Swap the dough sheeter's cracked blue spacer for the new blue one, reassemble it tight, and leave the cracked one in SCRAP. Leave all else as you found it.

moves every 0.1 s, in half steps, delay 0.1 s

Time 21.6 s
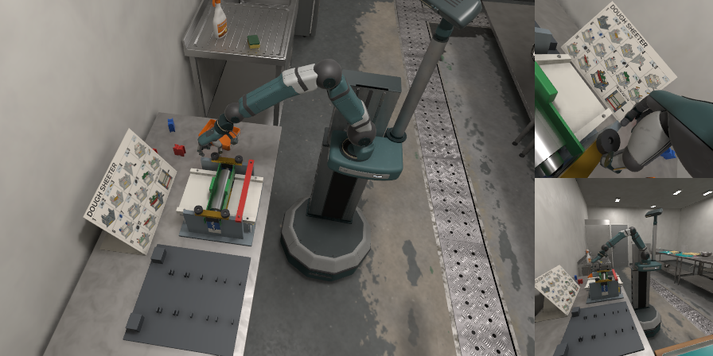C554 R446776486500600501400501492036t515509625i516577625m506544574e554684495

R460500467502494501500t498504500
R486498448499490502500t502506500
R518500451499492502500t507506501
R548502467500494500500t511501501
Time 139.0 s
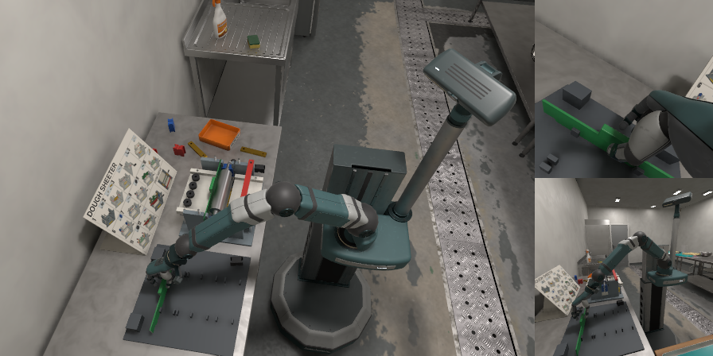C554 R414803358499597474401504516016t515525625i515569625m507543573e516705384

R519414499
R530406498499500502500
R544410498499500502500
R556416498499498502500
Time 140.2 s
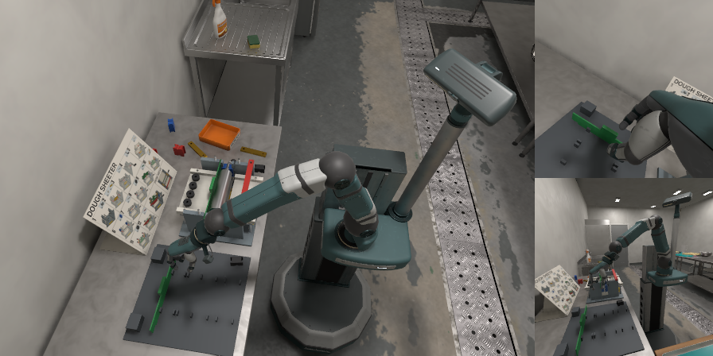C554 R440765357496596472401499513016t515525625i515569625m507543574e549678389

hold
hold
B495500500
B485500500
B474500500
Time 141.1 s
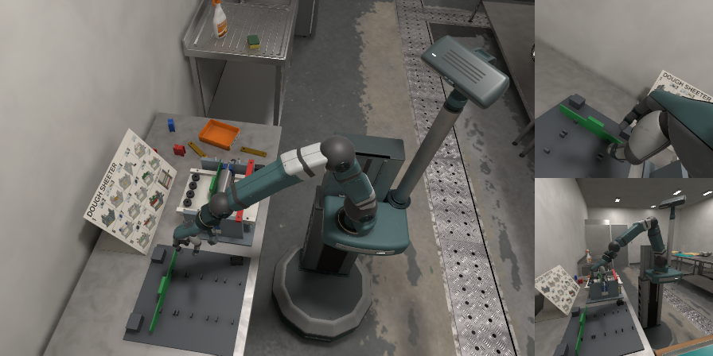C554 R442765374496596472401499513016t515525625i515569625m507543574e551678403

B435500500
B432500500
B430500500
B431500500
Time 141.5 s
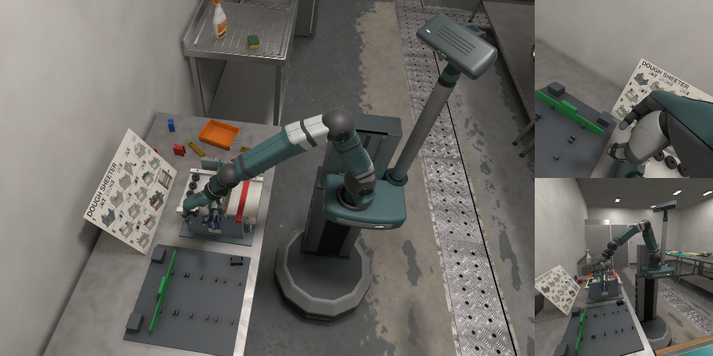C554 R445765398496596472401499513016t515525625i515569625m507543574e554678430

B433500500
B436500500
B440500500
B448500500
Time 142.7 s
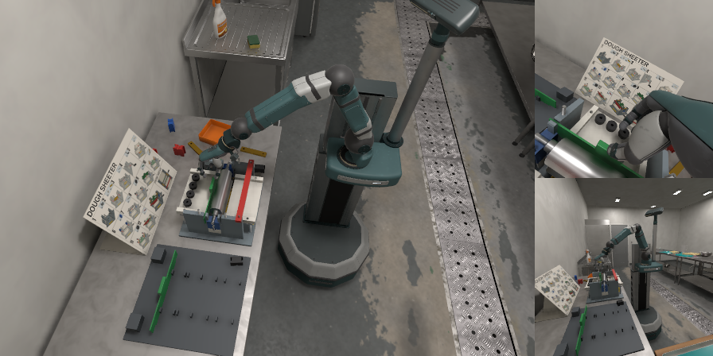C554 R452765448496596472401499513016t515525625i515569625m507543574e561678481

R503510508
R505522512503500499500
R503534511
R502536505
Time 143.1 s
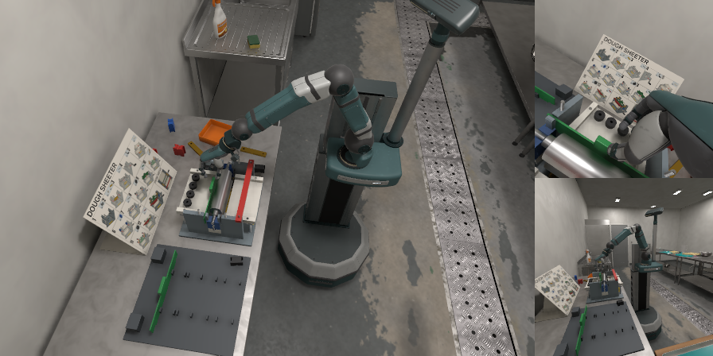C554 R453768450496596473401500513016t515525625i515569625m507543574e561678481

R500526500
hold
hold
hold
R500518500
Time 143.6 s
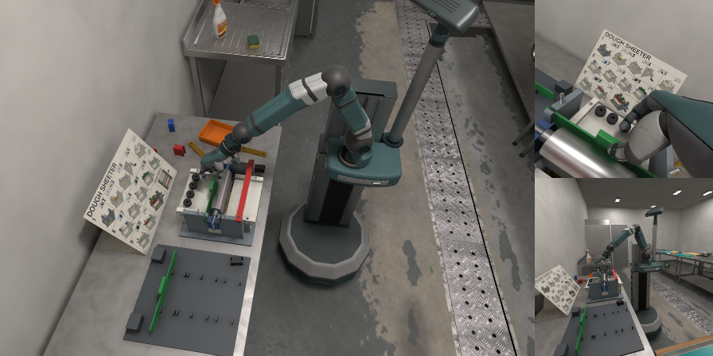C554 R453772450496596473401500513016t515525625i515569625m507543574e559679480

R499536497t500506500i500495500
R499540497
R498530499t500506500i500495500
R500516500t500506500i500495500
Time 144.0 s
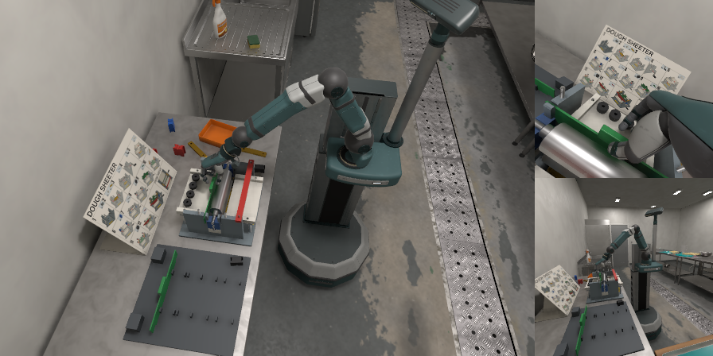C554 R452777450496596473401500513013t515528625i515567626m507543574e556681480

Rt500505500i500495500
Rt500505500i500494500
Rt500506500i501494500
Rt500501500
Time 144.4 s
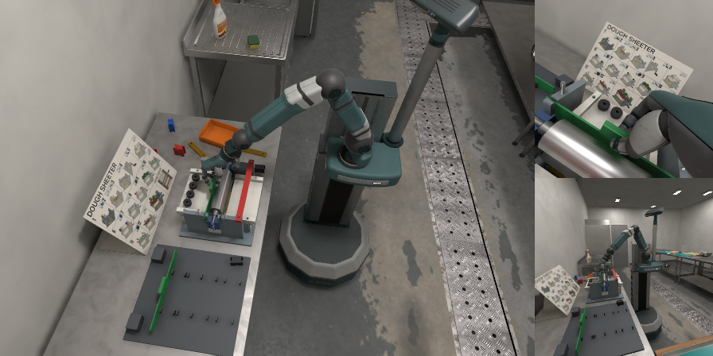C554 R452780450496596473401500513002t515535625i515560626m507543574e555681479

Rt500505498i501495498m500500499
Rt501510496i502491496m500500497
Rt501514495i502489496
R500488500m500500497
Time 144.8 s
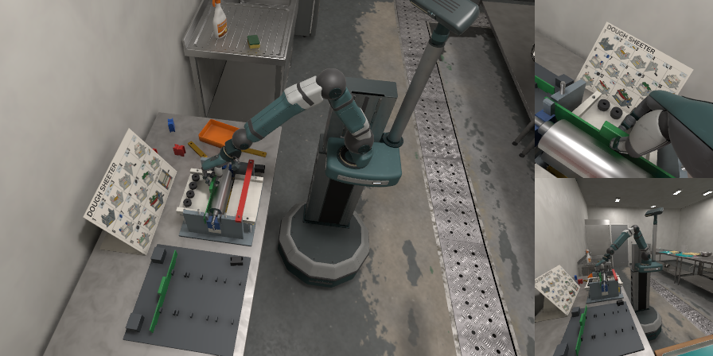C554 R452780450496596473401500513000t515535625i516558626m507543573e555681479

R502474501i501488496m500500497
R502462501m500500497
R500456500m500500497
R498448499
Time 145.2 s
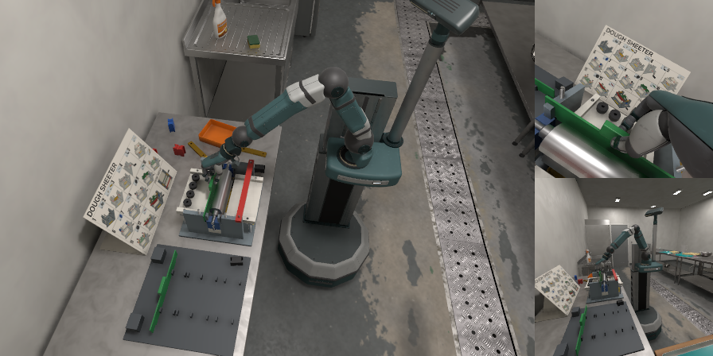C554 R453776450496596473401500513000t515537624i516558626m507543569e557680480

R500440500m500500497
R503438499
R501440498
R499448497t502512496m500500497
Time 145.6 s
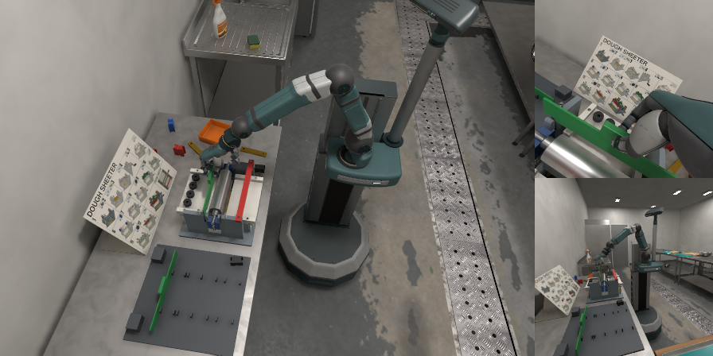C554 R453764450496596473401500513000t515537624i516558626m507544566e562678481

R498460499
R500478500
Rm500501499
R500498500
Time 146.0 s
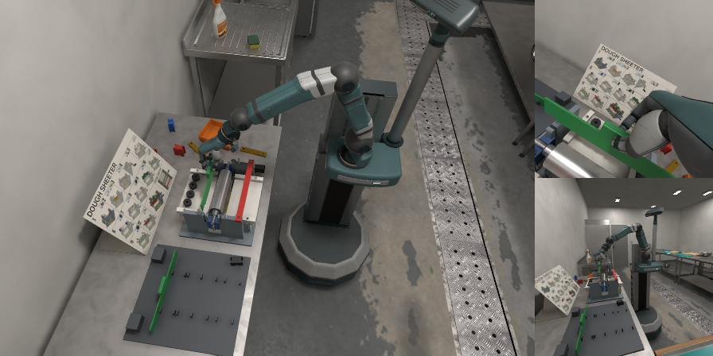C554 R452756450496596473401500513000t515537624i516558626m507544564e565676482

hold
hold
B505500500
B515500500
B526500500
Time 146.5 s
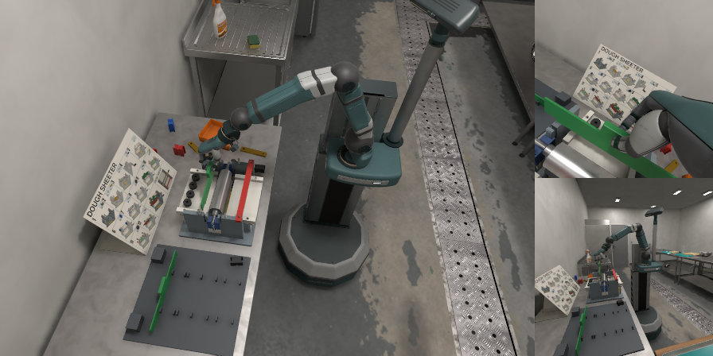C554 R452755450496596473401500513000t515537624i516558626m507545563e565676481

R499500493500500500500 B536500500
R499500497 B545500500
R500500500 B553500500
B559500500
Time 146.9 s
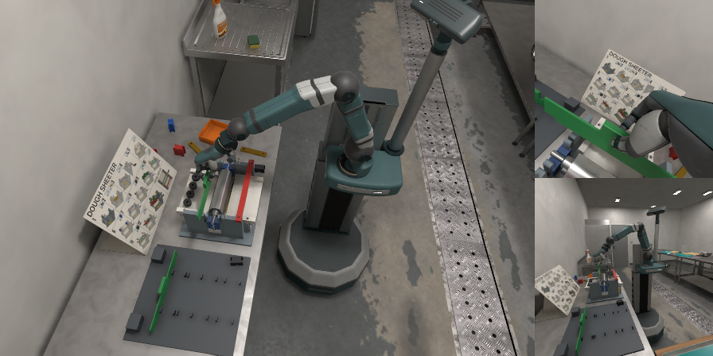C554 R451755438496596473401500513000t515537624i516558626m507545563e563676467

B565500500
B568500500
B570500500
B569500500
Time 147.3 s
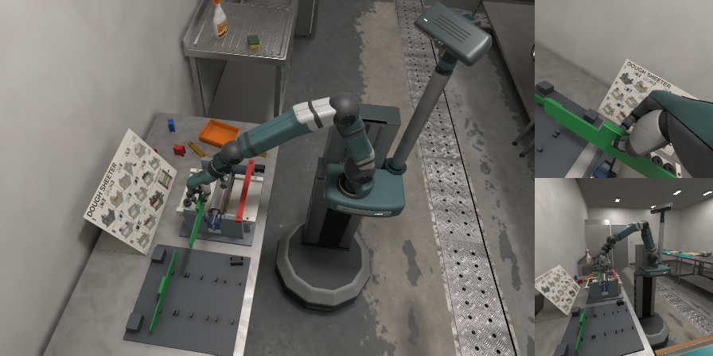C554 R447755409496596473401500513000t515537624i516558626m507545563e559676441

B568500500
B565500500
B560500500
B554500500
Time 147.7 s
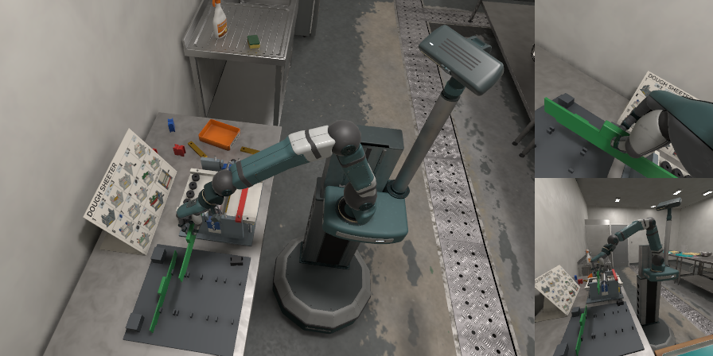C554 R443755381496596473401500513000t515537624i516558626m507545563e556676413

B546500500
B536500500
B526500500
B516500500
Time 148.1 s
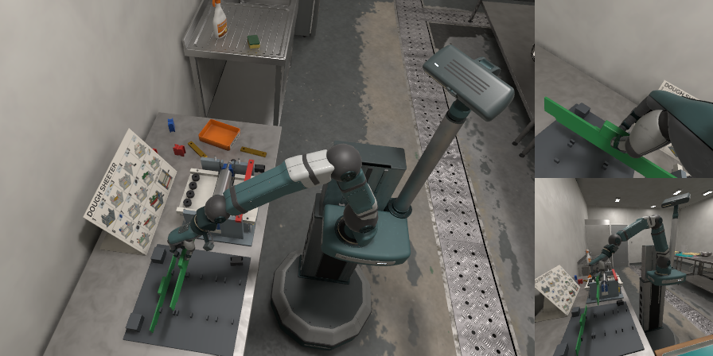C554 R440756361496596473401500513000t515537624i516558626m507545563e553676393

hold
hold
hold
hold
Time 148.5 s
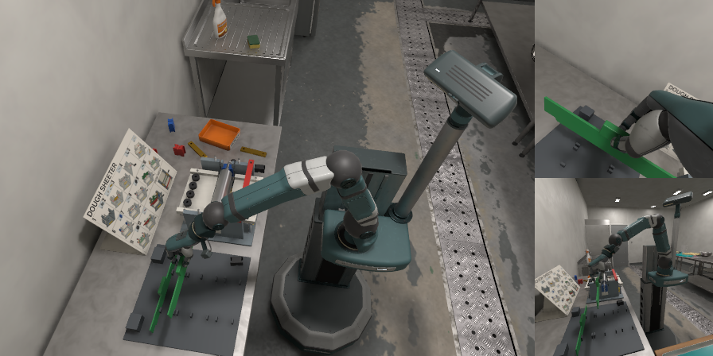C554 R440755357496596473401500513000t515537624i516558626m507545563e552676389

hold
hold
hold
hold
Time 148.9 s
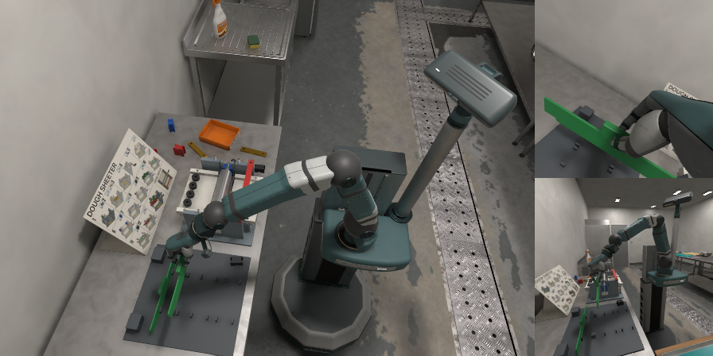C554 R440755357496596473401500513000t515537624i516558626m507545563e552676389

R486518497499500502500
R471540496
R460570495499502502500
R460590495498502504500
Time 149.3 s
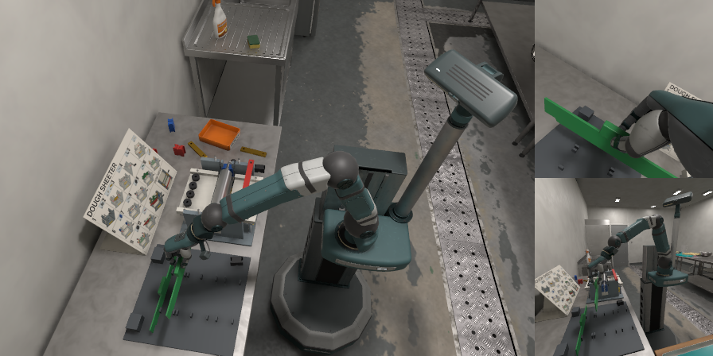C554 R437759357495596473401499513000t515537624i516558626m507545563e549678388

R470602498
R480606499
R489606499
R494600499
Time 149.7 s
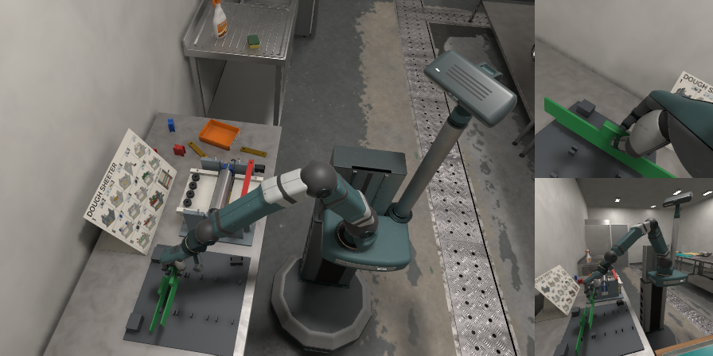C554 R430780356494596472401498514000t515537624i516558626m507545563e536685386

R497580501
R499556502
R502528501
R502510501
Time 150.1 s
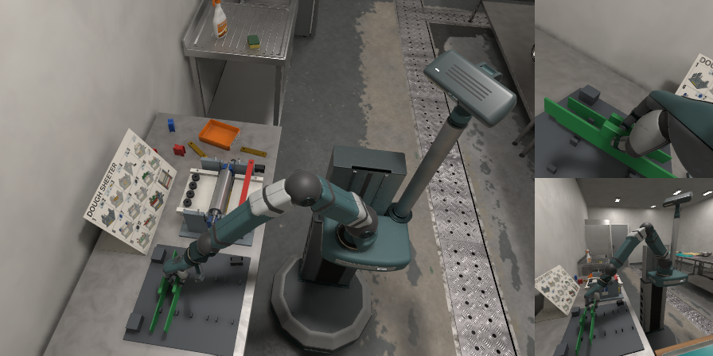C554 R429797356494596472401498514000t515537624i516558626m507545563e528692384

hold
hold
R499502502501500503500
R499506502
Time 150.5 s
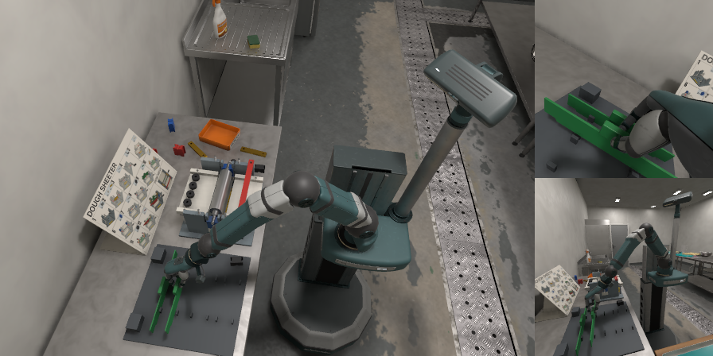C554 R429798356494596472401498514000t515537624i516558626m507545563e528693384

R504508502
R504506500
R499504502
R493504501
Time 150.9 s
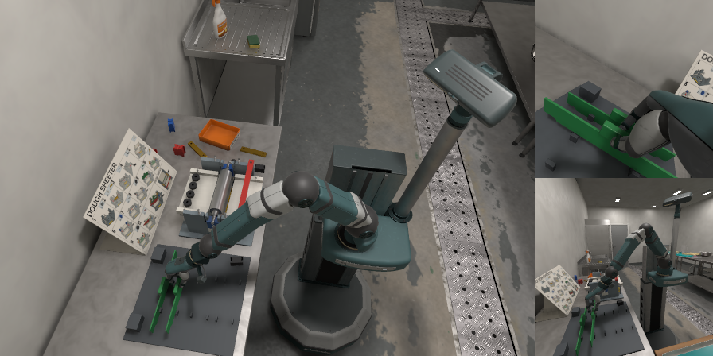C554 R430800356493596472401496514000t515537624i516558626m507545563e527693384

R497504501
R505504498
R503502499
R496504500
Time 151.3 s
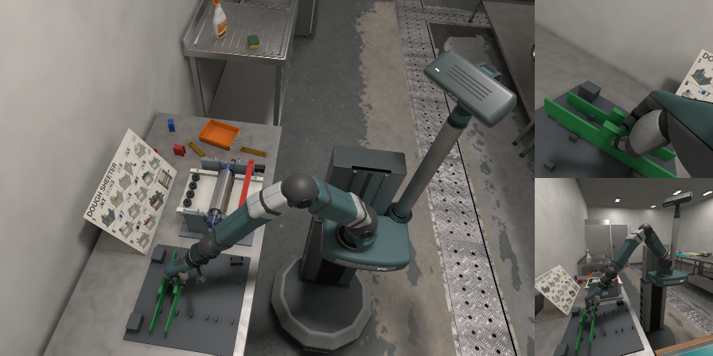C554 R429801356493596472401496514000t515537624i516558626m507545563e527693384

R497506501
R504504500
R504504500500500500500
R500506500
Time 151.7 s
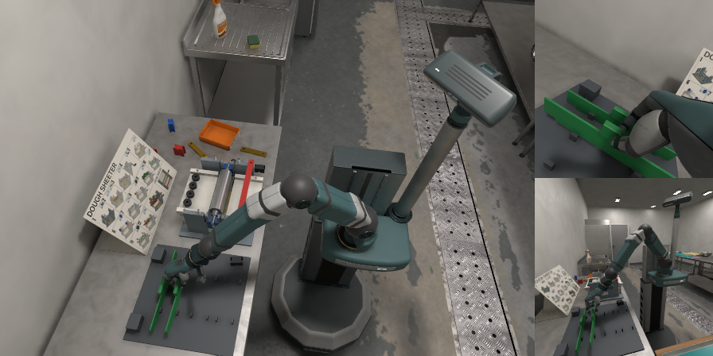C554 R429802356493596472401497514000t515537624i516558626m507545563e526694384

hold
hold
hold
R501506498
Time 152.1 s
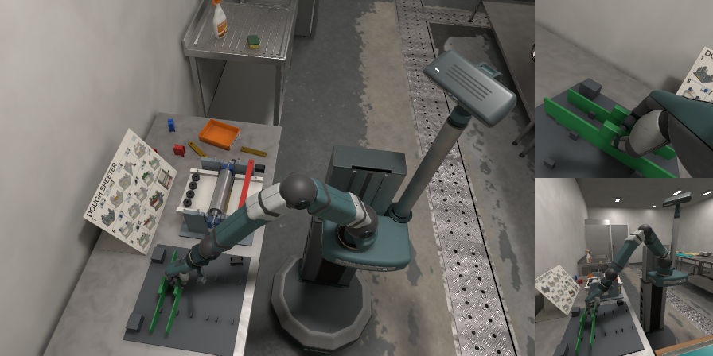C554 R429803356493596472401497514000t515537624i516558626m507545563e525694384

R502514496
R501518498
R500514500
R502508501
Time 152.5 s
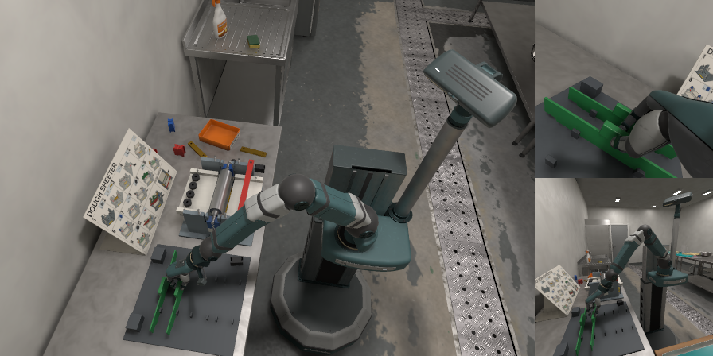C554 R429805356493596472401497514000t515537624i516558626m507545563e524696383

hold
hold
hold
Rt502508498i502491497
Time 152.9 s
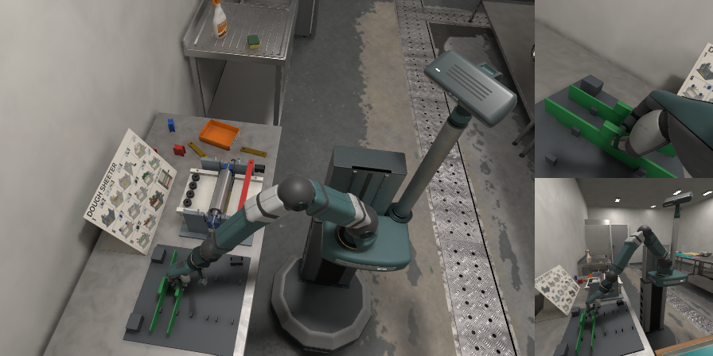C554 R430806356493596472401497514000t515537624i516558626m507545563e524696383

Rt500503499i500497499
Rt500499500i500501500
Rt500497500i499503500
Rt500495500i499505500
Rt500489500i500511500m500500502
